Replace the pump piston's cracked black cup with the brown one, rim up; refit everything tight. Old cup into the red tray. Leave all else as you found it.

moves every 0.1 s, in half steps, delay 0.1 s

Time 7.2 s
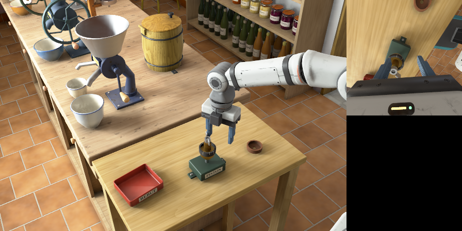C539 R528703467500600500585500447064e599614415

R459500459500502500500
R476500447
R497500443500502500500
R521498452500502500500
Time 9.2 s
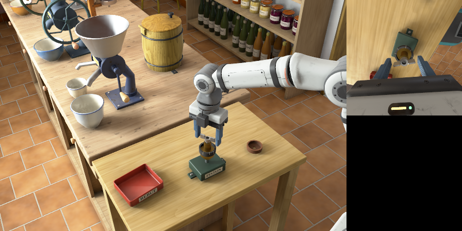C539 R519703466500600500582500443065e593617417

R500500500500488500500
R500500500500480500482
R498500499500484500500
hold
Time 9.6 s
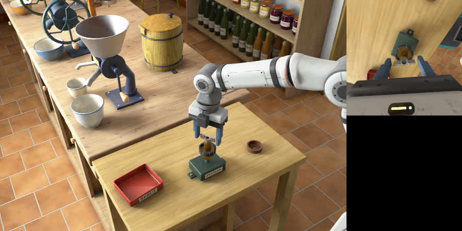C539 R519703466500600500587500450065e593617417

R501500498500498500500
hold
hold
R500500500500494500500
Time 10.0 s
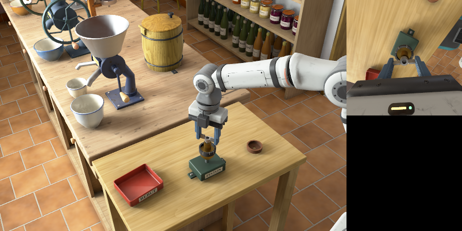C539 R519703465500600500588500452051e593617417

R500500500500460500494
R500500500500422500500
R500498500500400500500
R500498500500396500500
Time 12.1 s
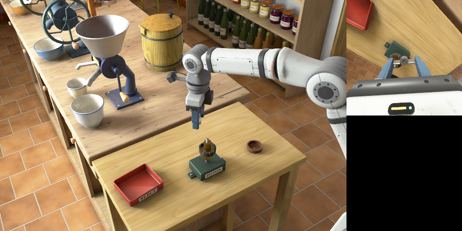C539 R510694480500600500528500596051e586622424

R460554571500466500500
R471580551502466501500
R482598532502464501500
R492604516502464501500
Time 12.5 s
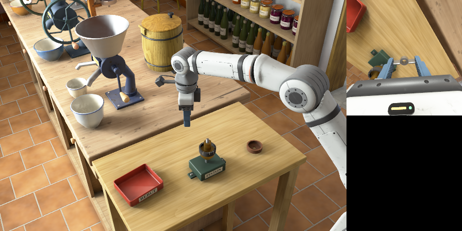C539 R503707493500600500504500600051e576634436

R496606507500466500500
R499602502500468500500
R500588500500470500500
R501570498500476500500
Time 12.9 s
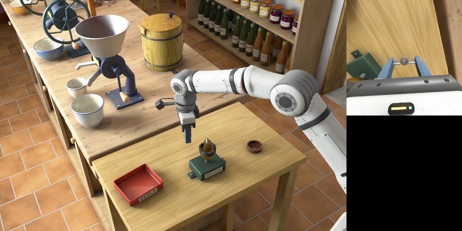C539 R502728495501600500480500598051e571640440

R501544498
R501524498500496500500
R500508500
hold
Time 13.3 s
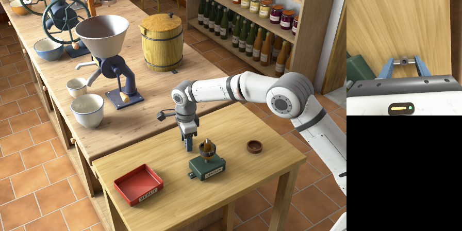C539 R502736495500600500472500596051e570643441

R500504500500500500500
hold
hold
R500500500
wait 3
R500500500500500500513
hold
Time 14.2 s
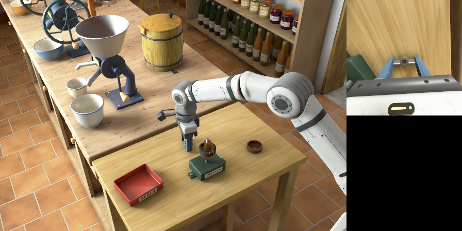C539 R502736495500600500472500596051e570643441

hold
hold
hold
hold
R500476500
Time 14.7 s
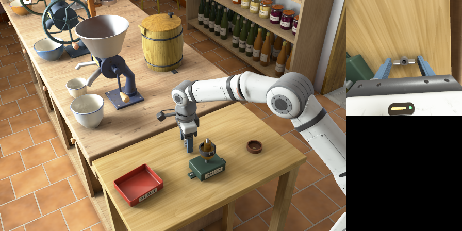C539 R502736495500600500472500596064e570643441

R501452498
R501418498
R501400498500500500505
R501388496
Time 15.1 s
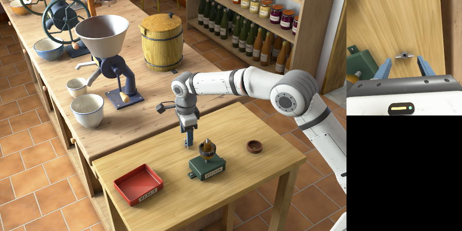C539 R502725495500600500472500596064e571640440

R506390489
R515394476
R523402459
R537428435
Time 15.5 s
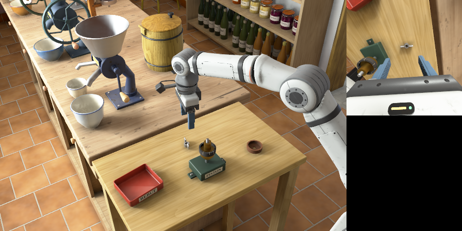C539 R504703491500600500472500596069e576634435

R547458417
R553486406
R552506408
R542536423
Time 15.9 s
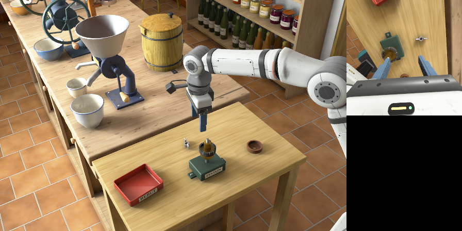C539 R513695475500600500472499596069e587622424

R530564447
R516580474
R505580491
R501560498
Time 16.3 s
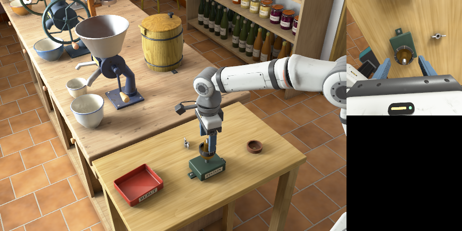C539 R519708465500600500472500596069e592617417

R500538500
R500516500
hold
hold
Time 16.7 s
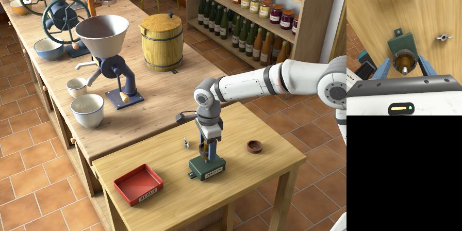C539 R519715465500600500472500596069e590619419

R500498500500500500476
hold
hold
hold
hold
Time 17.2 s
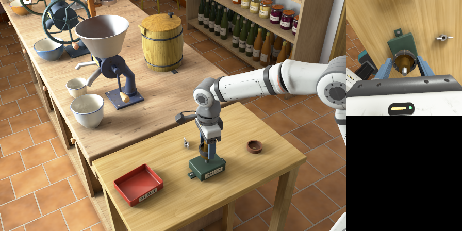C539 R519715465500600500472500596057e590619419

hold
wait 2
R502478501
R502456501
R500438500
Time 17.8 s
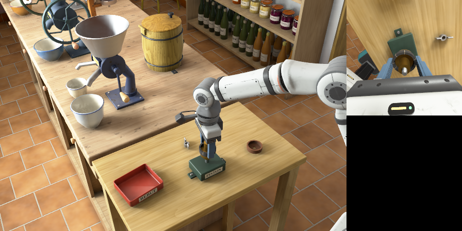C539 R519714465500600500472500596054e590619419

R498432499
R493426496
R481426492
R449442484
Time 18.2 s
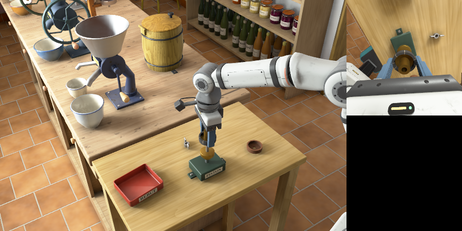C539 R518701465500600500472500596054e593617416

R417462476
R394484468
R388494463
R388502463
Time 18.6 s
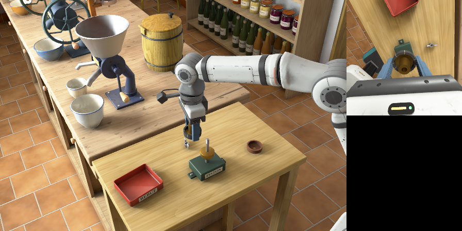C539 R504692461501600500472500596054e585621417

R388508463
R391520466
R396534467
R405556471
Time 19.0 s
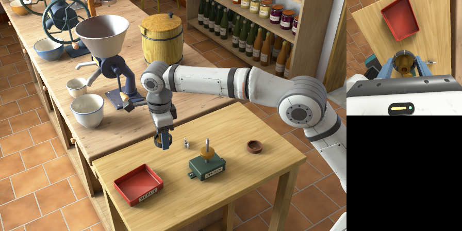C539 R481693453501600500472500596054e567633418

R416574473
R434590480
R451594484
R469580490
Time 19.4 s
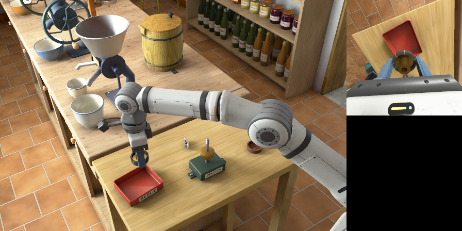C539 R464708448501600500472500596054e552649419

R482556493
R494528498
hold
hold
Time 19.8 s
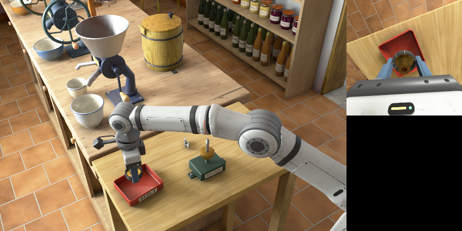C539 R459721446500600500472500596054e548655419

hold
hold
R509522502
R516544503
R515562504
